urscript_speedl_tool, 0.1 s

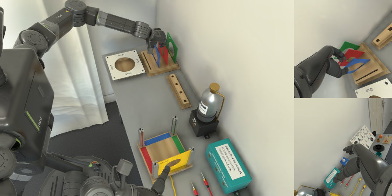R 91 659 209, 64 48 60, 69 -1 -73, 96, tips 15 -12 123, 21 106 124, 4 106 125, -13 107 122, -28 104 102. L 52 960 1060, -10 91 39, -95 3 -31, 26, tips 15 -26 124, 24 -67 125, 6 -67 125, -10 -40 66, -22 -39 60. Base. Camera 1130, 0 80 59, 100 0 0

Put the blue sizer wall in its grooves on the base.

speedl(in_tool([0.000, 0.000, 0.000, 0.00, 0.00, 0.00]), a=5) # right
rq_move(0) # right
set_thumb([0.000, 0.000, 0.000]) # right
set_index([0.000, 0.000, 0.000]) # right
set_middle([0.000, 0.000, 0.000]) # right
set_ring([0.000, 0.000, 0.000]) # right
set_little([0.000, 0.000, 0.000]) # right
speedl(in_tool([-0.003, -0.003, 0.076, 0.00, 0.00, 0.00]), a=5) # left
rq_move(210) # left
set_thumb([0.000, 0.000, 0.000]) # left
set_index([0.000, 0.000, 0.000]) # left
set_middle([0.000, 0.000, 0.000]) # left
set_ring([0.000, 0.000, 0.000]) # left
set_little([0.000, 0.000, 0.000]) # left
set_base([0.000, 0.000, 0.00])
